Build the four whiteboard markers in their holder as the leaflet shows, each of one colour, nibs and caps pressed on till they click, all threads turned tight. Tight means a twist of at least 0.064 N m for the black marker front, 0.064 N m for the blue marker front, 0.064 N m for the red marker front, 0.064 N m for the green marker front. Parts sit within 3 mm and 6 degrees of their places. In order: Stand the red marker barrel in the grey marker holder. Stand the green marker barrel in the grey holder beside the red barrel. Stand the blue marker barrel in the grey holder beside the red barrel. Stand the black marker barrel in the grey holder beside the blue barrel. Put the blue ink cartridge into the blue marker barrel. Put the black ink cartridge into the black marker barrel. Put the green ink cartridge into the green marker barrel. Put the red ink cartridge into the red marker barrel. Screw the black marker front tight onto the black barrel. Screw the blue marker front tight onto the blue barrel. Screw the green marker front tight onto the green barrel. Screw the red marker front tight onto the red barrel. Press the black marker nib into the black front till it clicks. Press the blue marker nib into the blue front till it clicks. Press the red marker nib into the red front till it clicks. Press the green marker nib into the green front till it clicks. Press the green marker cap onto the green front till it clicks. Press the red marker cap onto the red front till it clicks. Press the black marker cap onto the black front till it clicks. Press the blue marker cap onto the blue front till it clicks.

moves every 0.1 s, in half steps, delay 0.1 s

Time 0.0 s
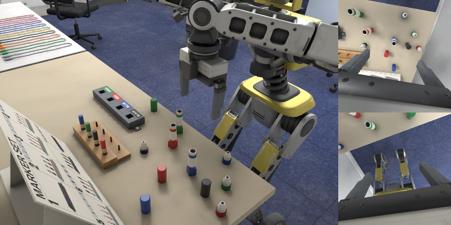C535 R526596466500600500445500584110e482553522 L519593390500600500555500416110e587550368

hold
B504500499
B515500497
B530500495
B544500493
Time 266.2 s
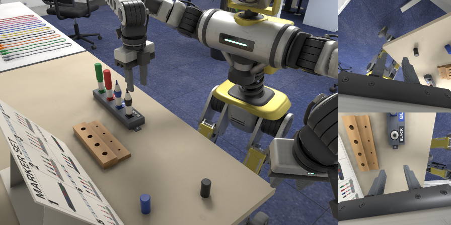C535 R477605433500600501567500574042e451546501 L555601337504593538401500511036e612559356

R565504414e529484398
R563506412e536490400
R563508412
R565510414
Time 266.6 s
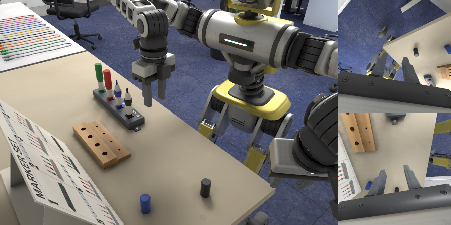C535 R493606412500600501567500574042e458542478 L555601337504593538401500511036e612559356

R563510415
R563514415
R563520415
R561526416
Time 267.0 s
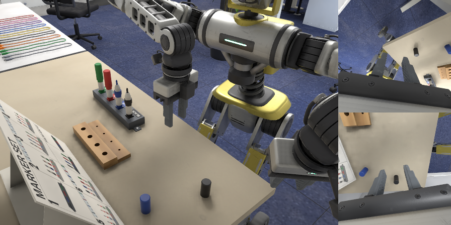C535 R507609393500600501567500574042e469544457 L555601337504593538401500511036e612559356

R558534419e570530427
R555546424e571538434
R546566436e561548445
R535580450
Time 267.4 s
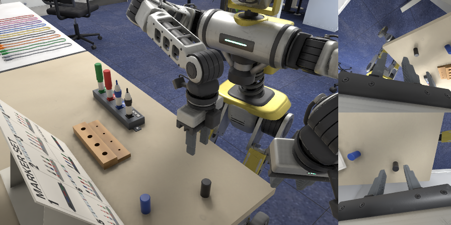C535 R520618377500600501567499574042e485551441 L555601337504593538401500511036e612559356

R519576470
R507562487
R499536496
hold
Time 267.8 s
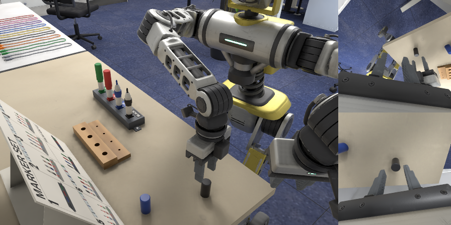C535 R524633371500600500567500574042e492561434 L555601337504592538401500511036e612559356

hold
hold
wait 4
R504514499
R509532498
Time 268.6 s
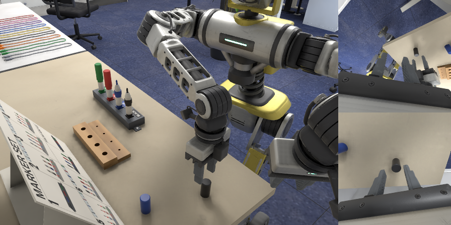C535 R524633371500600500567500574042e492562434 L555601337504592538401500511036e612559356

R508542497
R504542499
R501534502
R500526500
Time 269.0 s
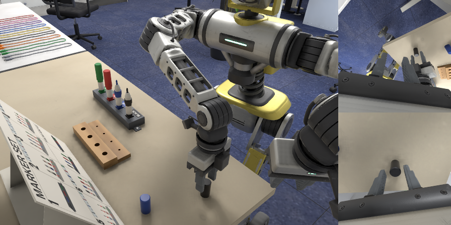C535 R525641370500600500567500574042e493566432 L555601337504592538401500511036e612559356

R500516500
hold
hold
R500498500500500500475
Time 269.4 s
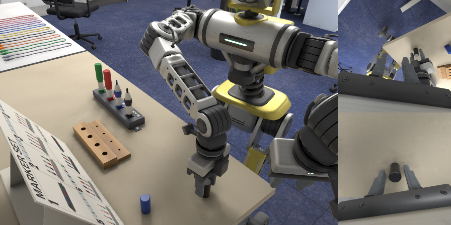C535 R525645371500600500567500574042e494569432 L555601337504592538401500511036e612559356

hold
hold
hold
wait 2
R498476501
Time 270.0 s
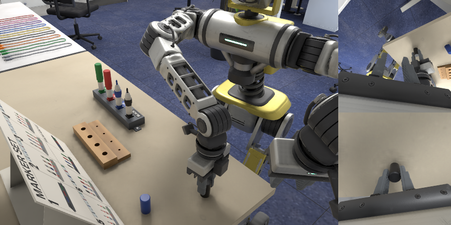C535 R525645371500600500567500574025e494568432 L555601337504592538401500511036e612559356

R497450502
R488428514
R478418530
R461424548
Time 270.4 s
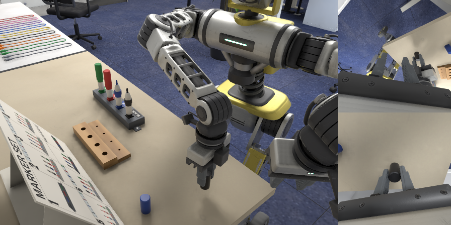C535 R524635372500600500567500574025e491562434 L555601337504592538401500511036e612559356

R453440563
R447452572
R442462576e438458567
R441468577e440464573
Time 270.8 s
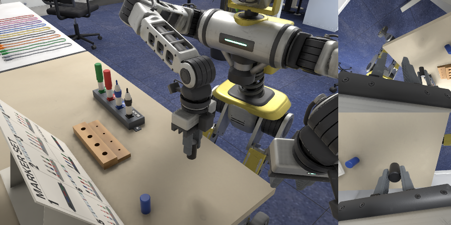C535 R514621385500600499567501574025e478551446 L555601337504592538401500511036e612559356

R440474580e442474576
R439476581e446480580
R438478579e450486585
R439480581e455490589
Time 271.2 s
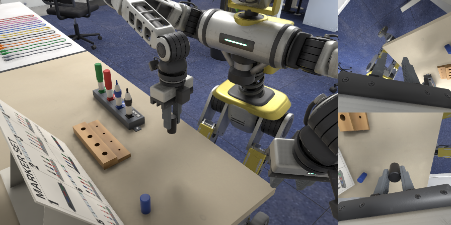C535 R501614402500600499567501574025e465544463 L555601337504592538401500511036e612559356

R439482581
R439484581
R436484581
R436484581
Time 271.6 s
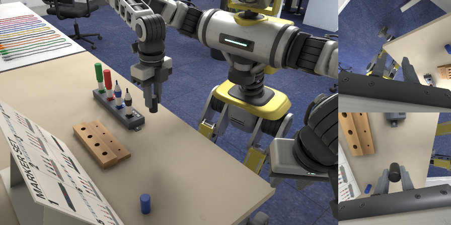C535 R488610420500600499567501574025e455543484 L555601337504592538401500511036e612559356

R439484581e484516599
R439486581e491520599
R439486578e496526595
R449488565
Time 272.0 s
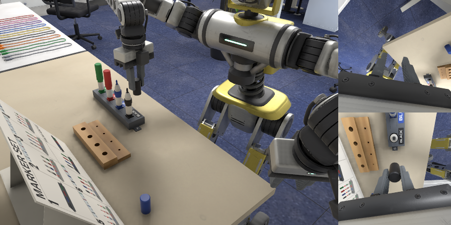C535 R474606438500600499567501574025e451547506 L555601337504592538401500511036e612559356

R463492550
R478496527
hold
hold
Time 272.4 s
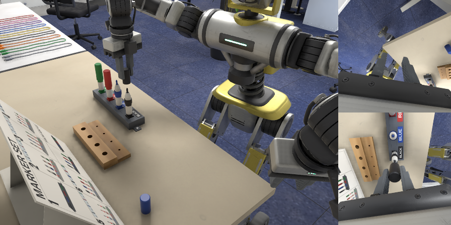C535 R466604449500600500567500574025e451552519 L555601337504592538401500511036e612559356

hold
R500510500
R500518500
R499518498
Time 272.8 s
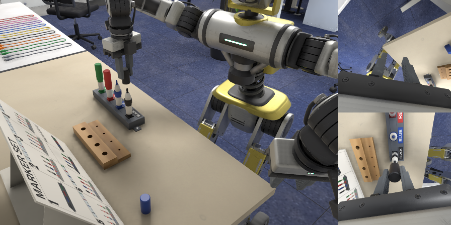C535 R466605449500600500567500574025e451552519 L555601337504592538401500511036e612559356

R500518500
R500528500
R500538500
R500538500
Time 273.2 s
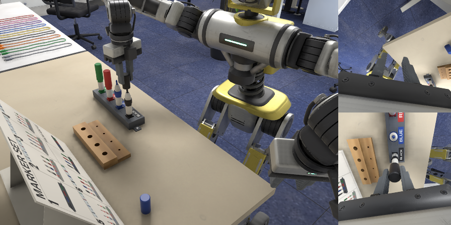C535 R466610448500600500567500574025e451554519 L555601337504592538401500511036e612559356

R500532500
R500526500
R500520500
R500518500e500498497
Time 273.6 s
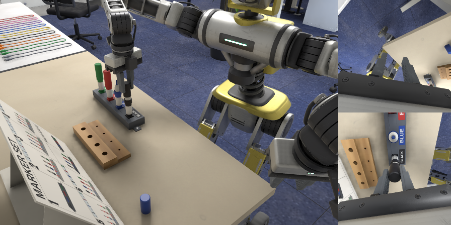C535 R466617448500600500567500574025e450557519 L555601337504592538401500511036e612559356

R501514502
R500510500
R500512500
R500512500
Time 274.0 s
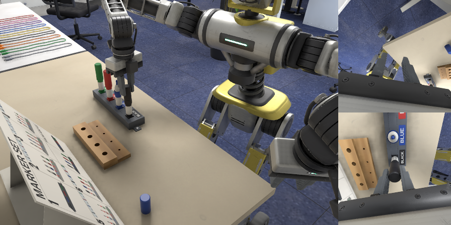C535 R466619448500600500567500574025e450557518 L555601337504592538401500511036e612559356

hold
R498512501
hold
R498510501
R498502501
R498492501
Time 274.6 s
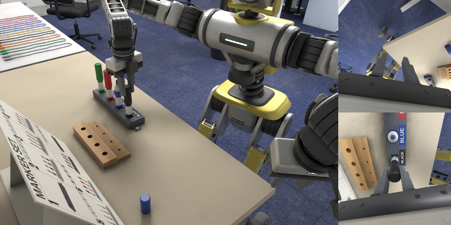C535 R466619448500600500567500574025e450557518 L555601337504592538401500511036e612559356

R500490500
hold
hold
hold
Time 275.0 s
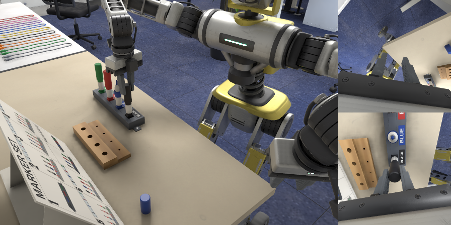C535 R466618449500600500567500574025e450556519 L555601337504592538401500511036e612559356

R499504498
R499508498500500500513
hold
R500502500
hold
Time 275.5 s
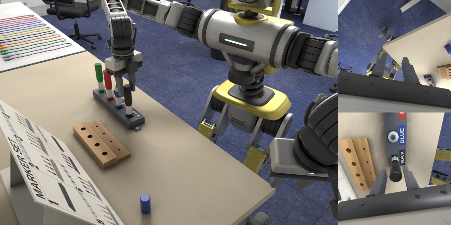C535 R466619448500600500567500574038e450557518 L555601337504592538401500511036e612559356

hold
hold
R500476500
R501450494500496500500
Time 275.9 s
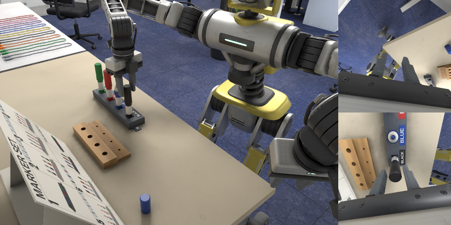C535 R466619449500600500567500574038e450557518 L555601337504592538401500511036e612559356

R507442469501486502500
R512448440505476503504
R517466415505468506500e508452403
R522484404505464506500e512462392
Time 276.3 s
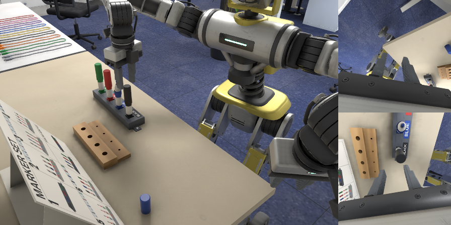C535 R468607439498600502557500582042e450551511 L555601337504592538401500511036e612559356

R523494400502464506500e518476390
R521498397502464506500e523486393
R521502397501464507500e528494397
R521502397501464507500
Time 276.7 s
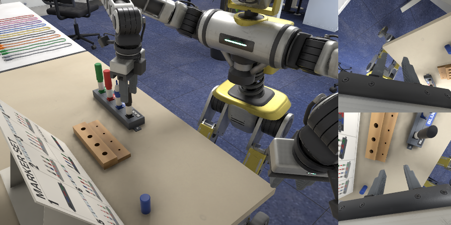C535 R473605417492600504532499595042e454544486 L555601337504593538401500511036e612559356

R521504397501464507500
R521508397498464507500
R521510397498462507500
R519512398499462508500
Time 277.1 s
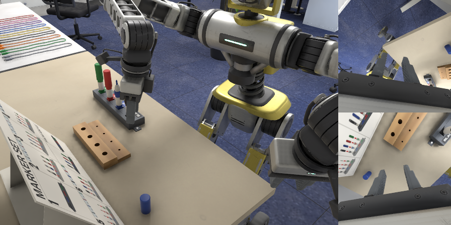C535 R478607394487599501505499600042e462546465 L555601337504593538401500511036e612559356

R519518398498464507500
R519526401496464508500
R517540405496464508500
R516554414496464508500
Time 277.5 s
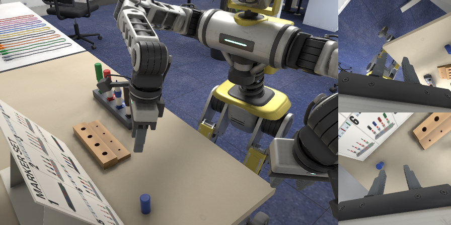C535 R482611372482598496477499597042e475553447 L555601337504593538401500511036e612559356

R511572430496464508500
R507584451495464507500
R502578473495470507500
R497562490497478505500
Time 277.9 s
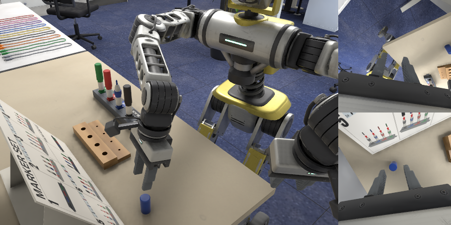C535 R486627359479597489452499588042e486565436 L555601337504593538401500511036e612559356

R498534497497488502500 L500500500
hold
hold
hold
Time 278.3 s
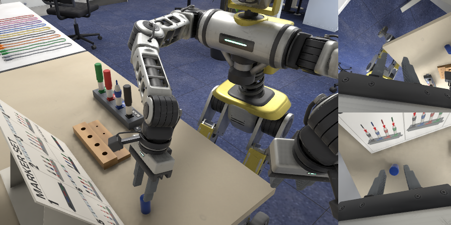C535 R485633358479597486445500584042e485569436 L555601337504592538401500511036e612559356

R503516498
R508532497
R506540498
R502540499
